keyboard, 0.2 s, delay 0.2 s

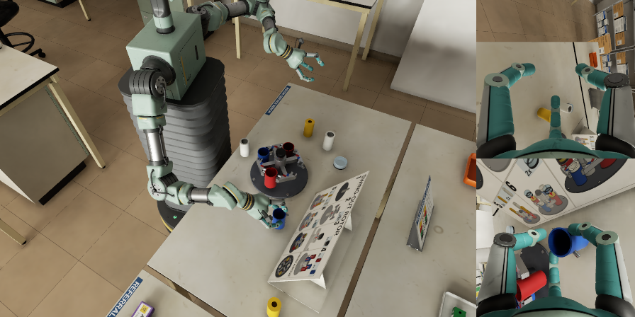R 107 1069 603, 75 66 8, -65 75 -7, 45, tips 0 -25 144, 30 13 146, -30 13 146. L 312 930 1268, 82 57 -7, 57 -82 -5, 72, tips 0 44 147, 38 -22 147, -38 -22 146. Base. Camera 1159, -3 78 63, 100 4 0

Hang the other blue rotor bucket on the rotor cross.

R> r21 q1 x15 L> x1
